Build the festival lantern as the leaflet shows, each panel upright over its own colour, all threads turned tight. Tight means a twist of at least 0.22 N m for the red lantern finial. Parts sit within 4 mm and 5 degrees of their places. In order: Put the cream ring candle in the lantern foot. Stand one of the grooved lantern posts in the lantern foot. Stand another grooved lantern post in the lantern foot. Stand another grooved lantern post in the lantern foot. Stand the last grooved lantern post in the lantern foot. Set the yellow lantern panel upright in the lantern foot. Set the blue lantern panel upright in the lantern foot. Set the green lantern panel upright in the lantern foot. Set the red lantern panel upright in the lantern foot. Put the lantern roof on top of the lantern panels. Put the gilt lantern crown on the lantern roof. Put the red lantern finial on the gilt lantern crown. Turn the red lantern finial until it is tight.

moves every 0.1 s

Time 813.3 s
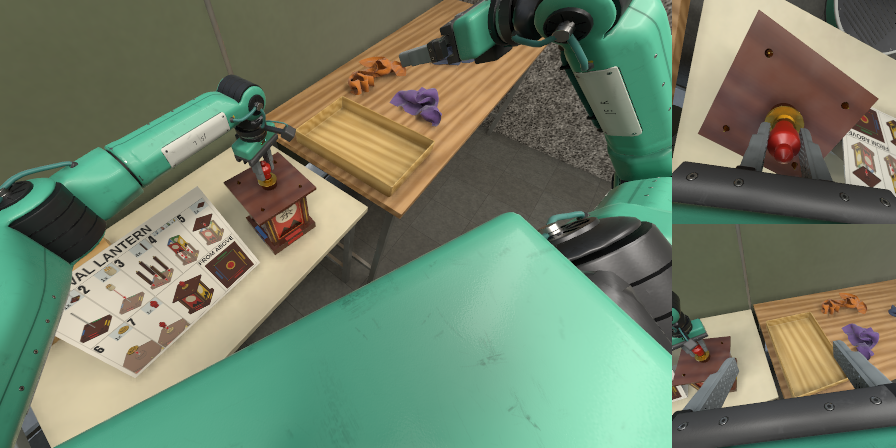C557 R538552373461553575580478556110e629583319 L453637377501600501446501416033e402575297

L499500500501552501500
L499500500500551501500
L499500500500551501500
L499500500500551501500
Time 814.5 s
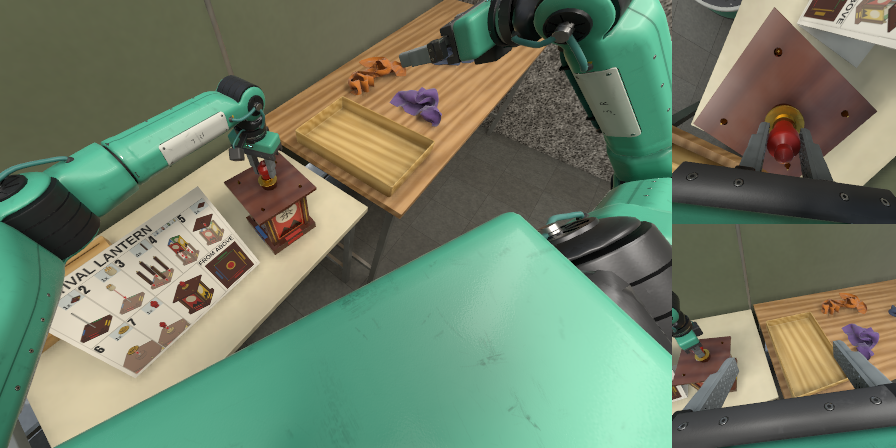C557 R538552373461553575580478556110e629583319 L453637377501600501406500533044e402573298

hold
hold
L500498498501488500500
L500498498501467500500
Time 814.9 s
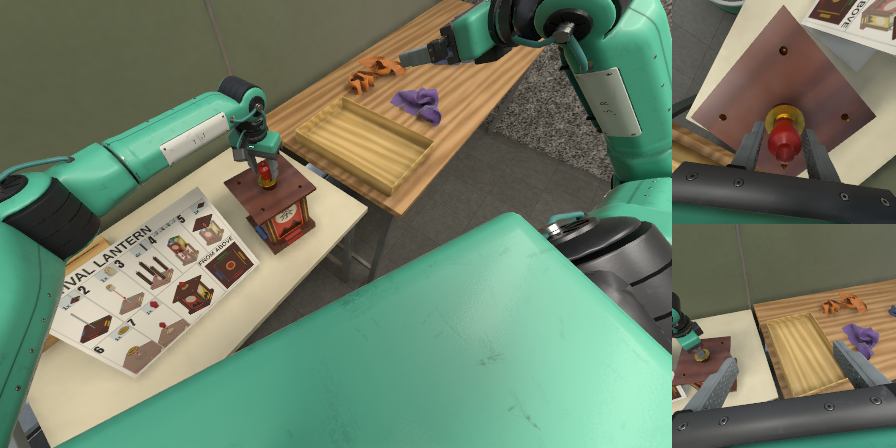C557 R538552373461553575580478556110e629583319 L453637377500600502402500520045e402573297

L499499498500453499500
L499499499500449499500
L499499499501449500500
L500499499501449500500
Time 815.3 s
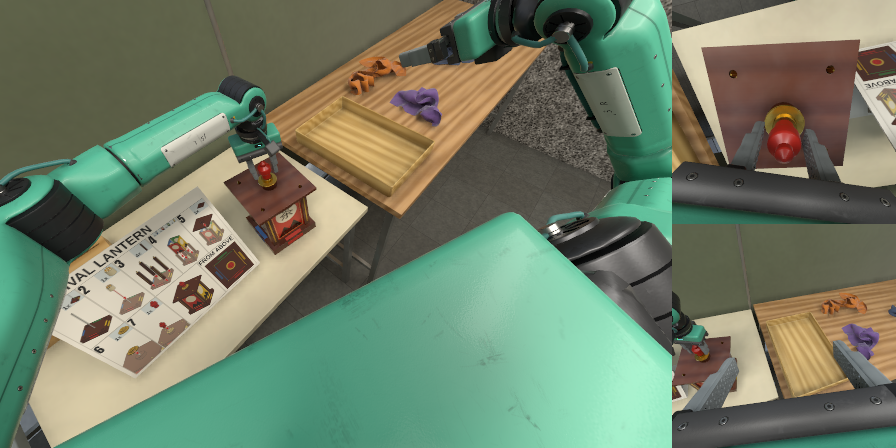C557 R538552373461553575580478556110e629583319 L453637377500600502416501446045e402574297

L500499498500449499500
L500499498500449499500
L500499498501448499500
L500499498501448499500
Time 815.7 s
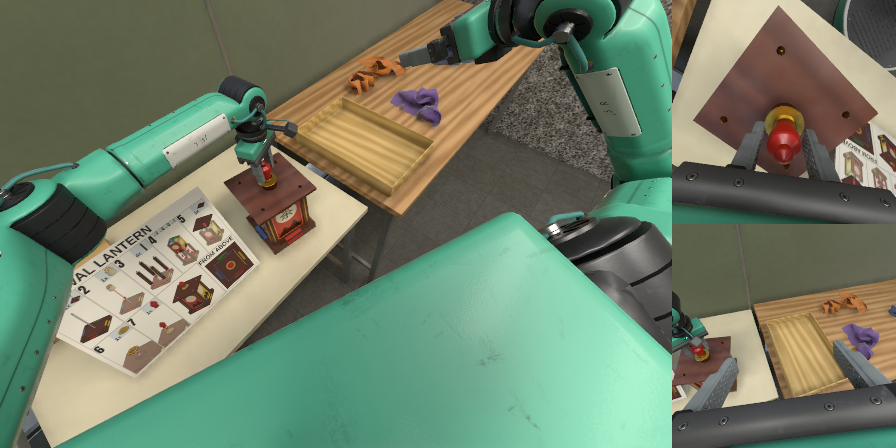C557 R538552373461553575580478556110e629583319 L453637377500600502479502402045e402575297

L499499498501449499500
L499498499500449499500e505508500
L499499499500449499500
L500500498500449500500
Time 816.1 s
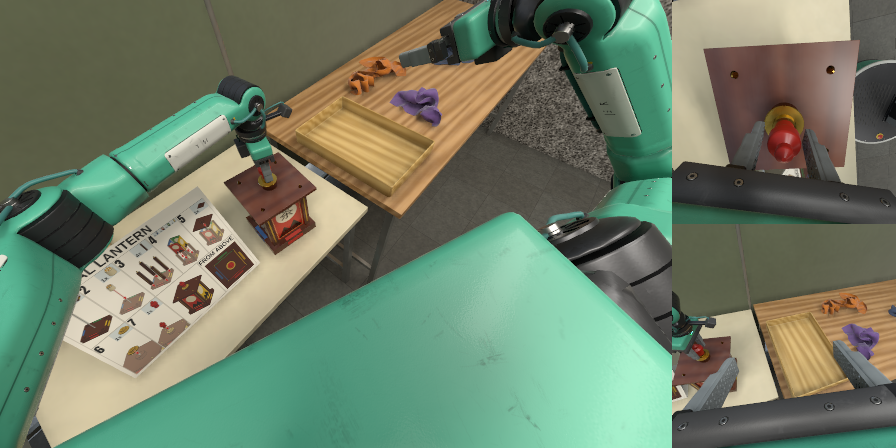C557 R538552373461553575580478556110e629583319 L453637377500600501554501416045e403578297

L500499498501449500500
L500498499501449499500
L499499499500449499500
L499499498500449500500
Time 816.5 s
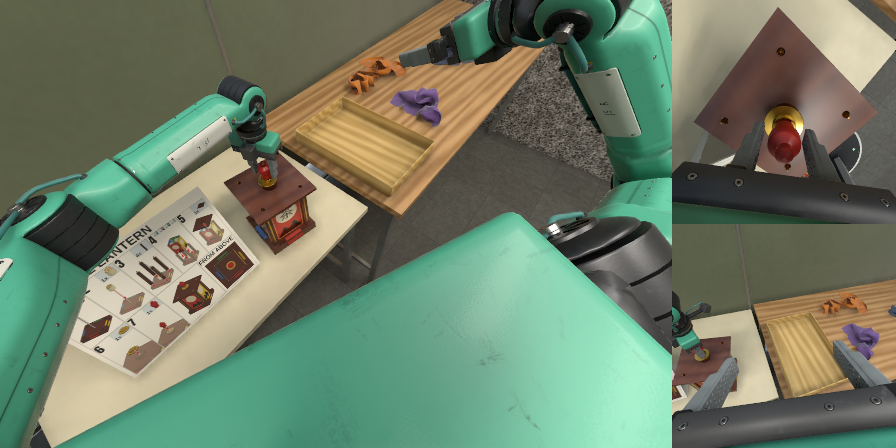C557 R538552373461553575580478556110e629583319 L453637377500600501595500468045e403581296

L500499498501449500500e505510499
L500499498501449499500
L500499498500449499500
L499499499500448499500
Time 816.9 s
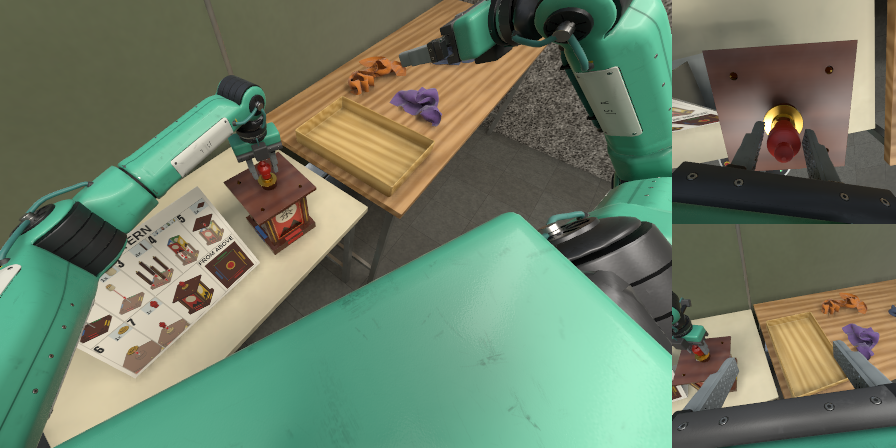C557 R538552373461553575580478556110e629583319 L453637377500600501585499553045e405584295

L499499499501448500500
L499499498500449500500
L500499498500449499500
L500499499501449499500e508510499
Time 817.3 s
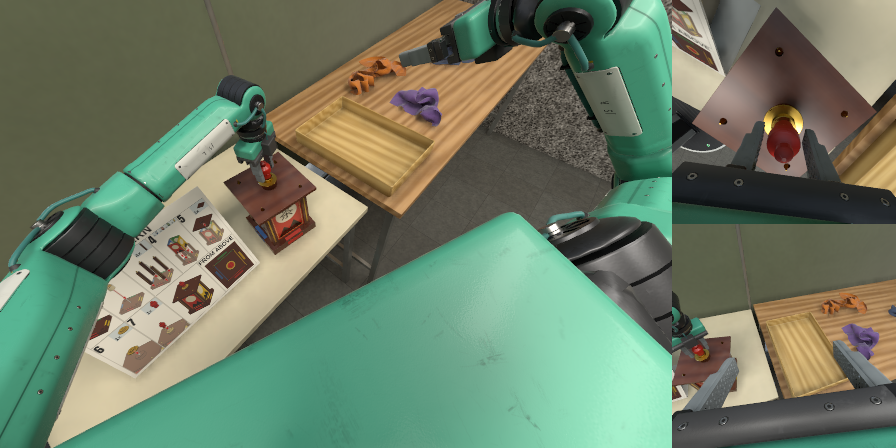C557 R538552373461553575580478556110e629583319 L453637377500600501532499595045e406587295

L499499499501449500500
L500499498500449499500
L500499498500461499500
L499499498500481500500
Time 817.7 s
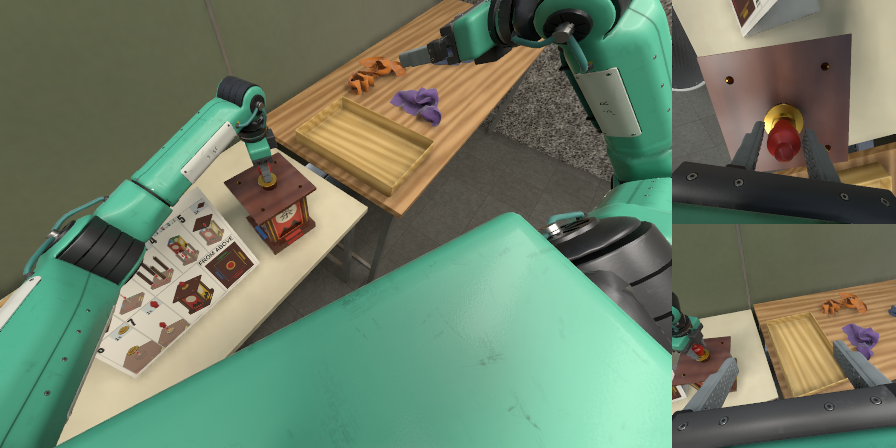C557 R538552373461553575580478556110e629583319 L453637377500600501460499592044e408592294

L499499499
hold
hold
L499499498500500500460
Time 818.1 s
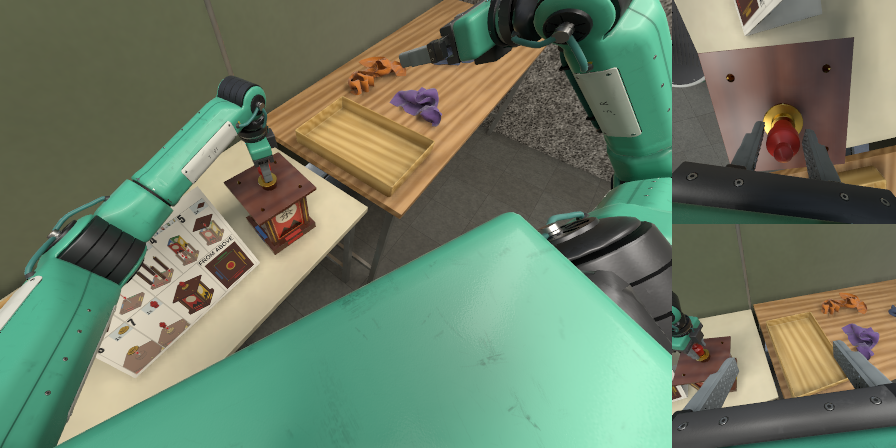C557 R538552373461553575580478556110e629583319 L453637377500600501459499591044e409592294

L499499498500500500460
L500499498500500500464
hold
L500499499500512500500
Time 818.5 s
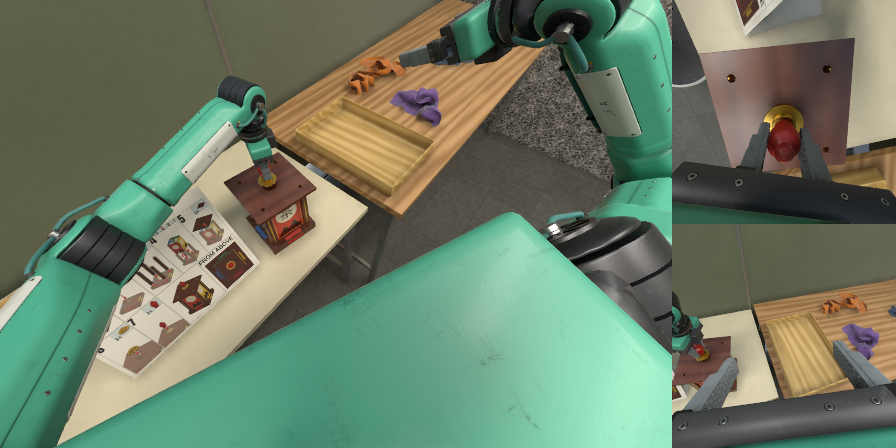C557 R538552373461553575580478556110e629583319 L453637377500600501459499591033e409592294

L500499499500533500500
L500499498500547501500
L500499498500551501500
L500499498500551501500
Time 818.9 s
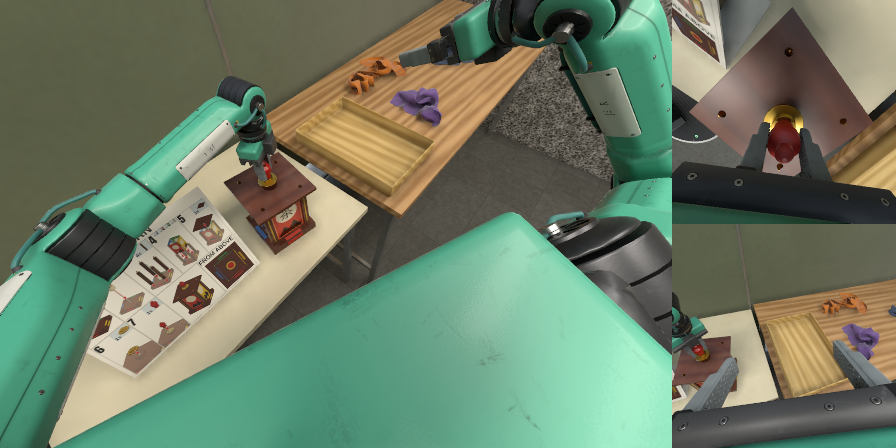C557 R538552373461553575580478556110e629583319 L453637377500600502519498598033e406588295

L500499498500551501500e500494503
L500499498500551501500
L500499498500551501500
L500499498500551502500
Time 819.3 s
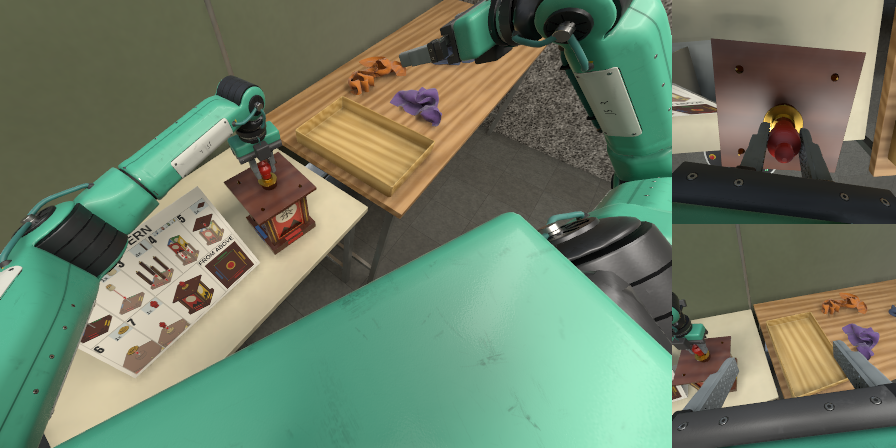C557 R539552373461553575580478556110e629583319 L453637377501600502588498548033e405585295

L500499498500552502500
L500499498500552502500
L500499498500551502500
L500499498500551502500
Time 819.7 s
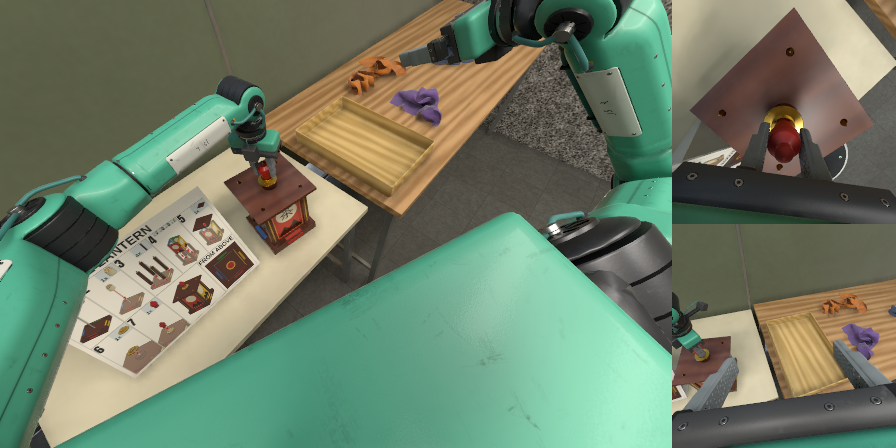C557 R539552373461553575580478556110e629583319 L453637377501600502596499473033e403581296

L500499498500551502500
L500499498500551502500e503496502
L500499498500551502500
L500499498501552502500
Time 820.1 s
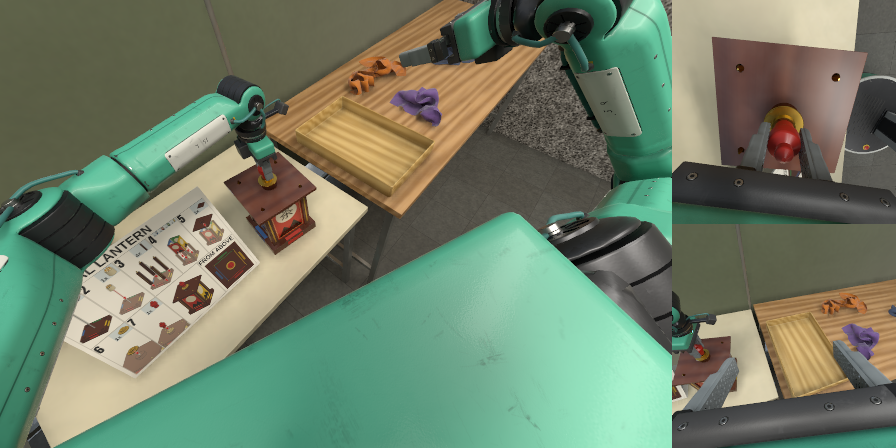C557 R539552373461553575580478556110e629583319 L453637377501600501549500413033e403579296

L500499498501552502500
L500499498501551502500
L500499498501551501500
L500500498501551501500
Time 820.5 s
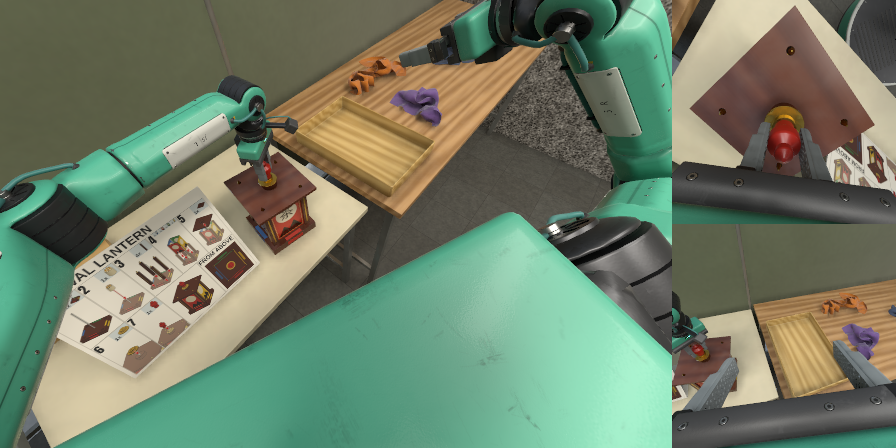C557 R539552373461553575580478556110e629583319 L453637377500600501473501404033e402576297

L500500498500551501500
L500500498500552501500
L500500498500552501500
L500500498500551501500
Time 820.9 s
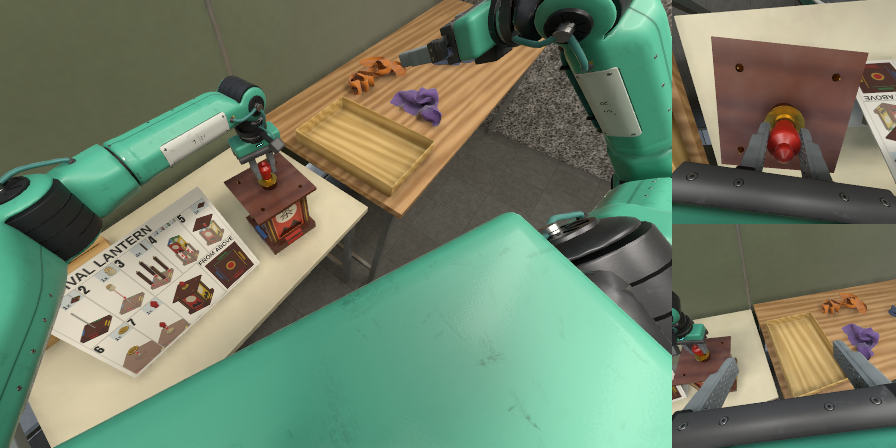C557 R539552373461553575580478556110e629583319 L453637377501600501413501450033e402573297

L500500498500551501500e503500501
L500500498500551501500
L500500498500551502500
L500500498500540502500
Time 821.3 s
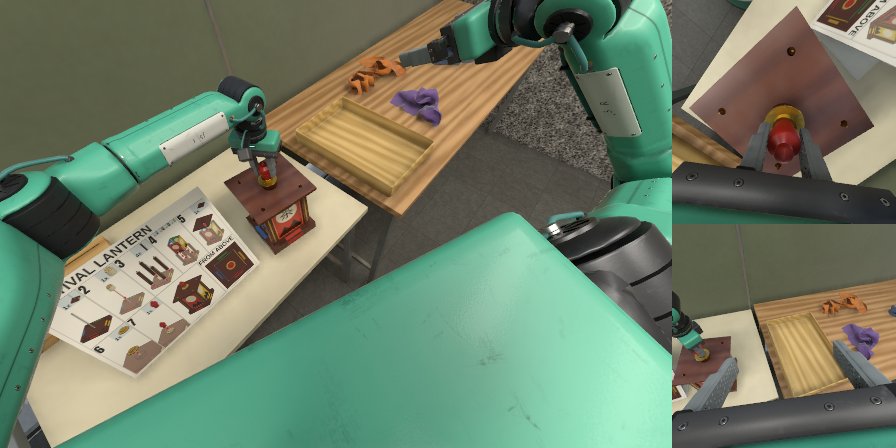C557 R539552373462553575580478556110e629583319 L453637377501600501401501516033e402572298

L500500498500519501500
hold
hold
L500500498501500501512
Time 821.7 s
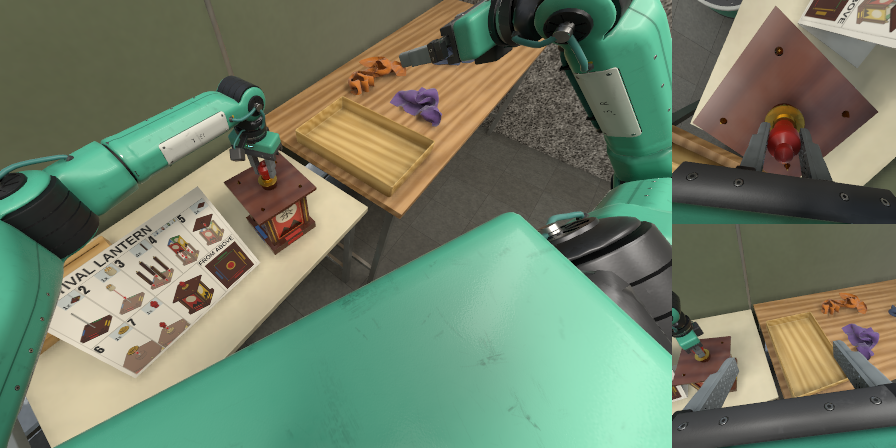C557 R539552373461553575580478556110e629583319 L453637377501600501405501532033e402572298

hold
hold
hold
L499498499500496500500
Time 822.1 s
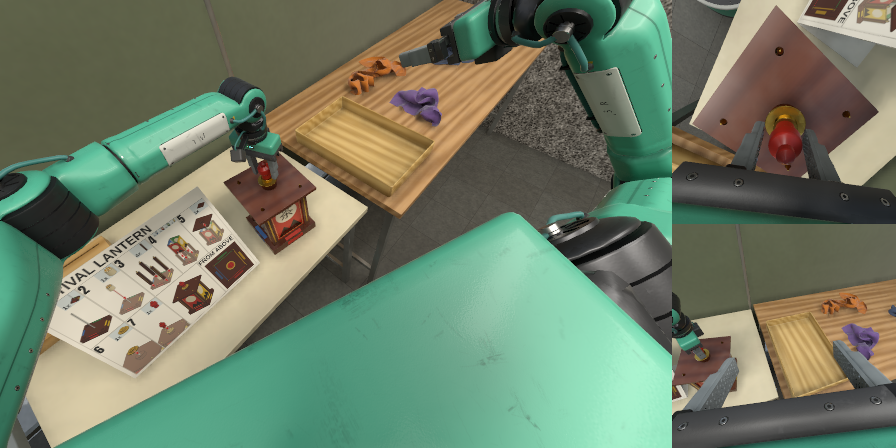C557 R538552373461553575580478556110e629583319 L453638377500600502405500532045e402572298

L499498499500478500500
L499499498500459500500
L500499498500450500500
L500499498501448499500
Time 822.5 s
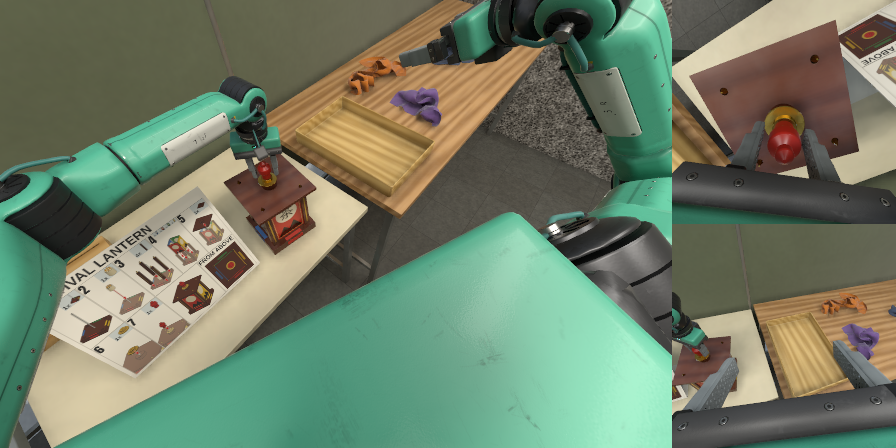C557 R538552373461553575580478556110e629583319 L453638377500600501402500481045e402573298

L500499499501448499500
L499499499501448499500e503507500
L499498499501449499500
L499499498500449499500
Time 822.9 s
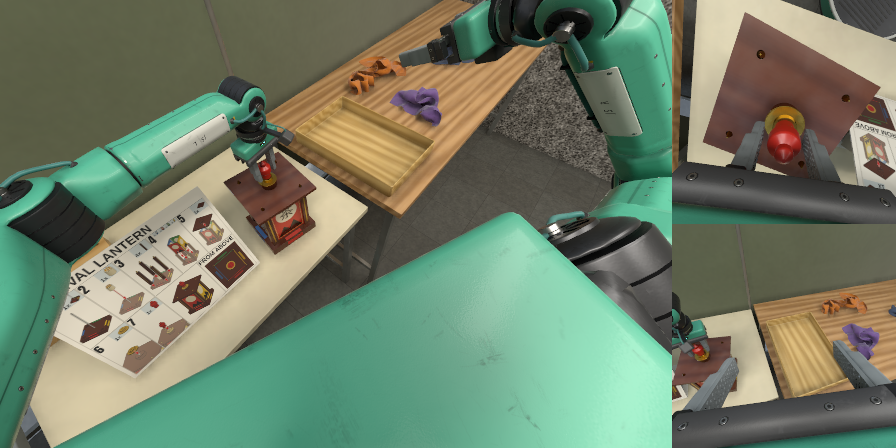C557 R538552373461553575580478556110e629583319 L453637377500600502452502412045e402575297

L500499498500448499500
L500499498500448499500
L500499498501449500500e504507500
L499499499501449500500
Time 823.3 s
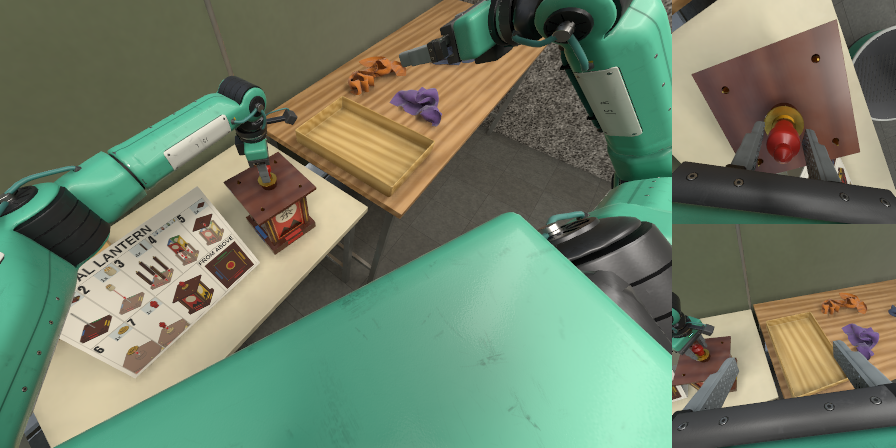C557 R538552373461553575580478556110e629583319 L453637377500600502529502404045e402577297

L499499499501448499500
L500499498500448499500
L500499498500449499500
L500499499501449499500e505509500
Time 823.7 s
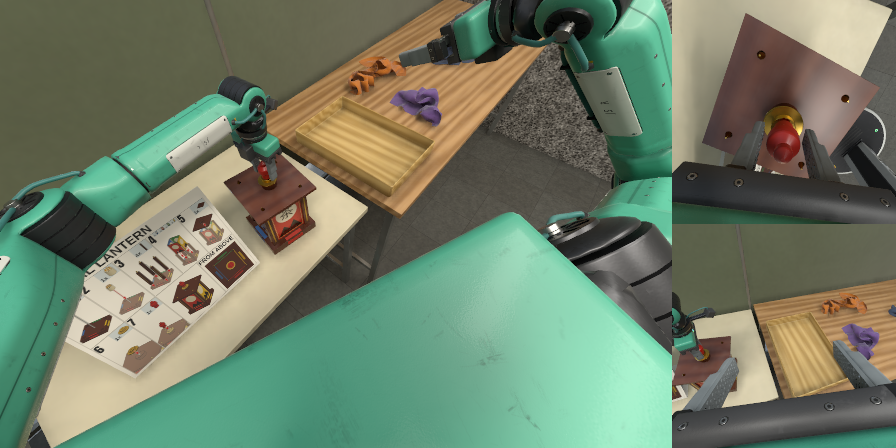C557 R538552373461553575580478556110e629583319 L453637377500600502588500453045e403579296

L499499498501448500500
L499499498500448500500
L499498499500448499500
L500499498501449499500
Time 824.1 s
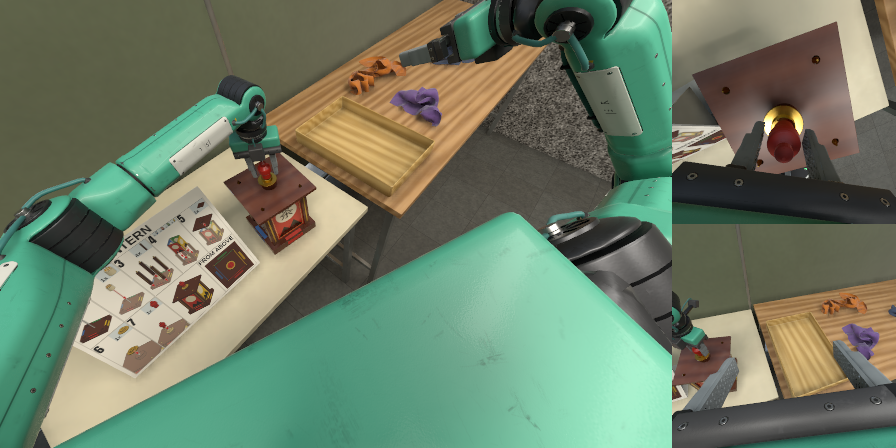C557 R538552373461553575580478556110e629583319 L453637377500600501596499529045e404583296

L500500498501449500500
L499499499500448499500
L499498499500448499500e508510499
L499499498500449500500
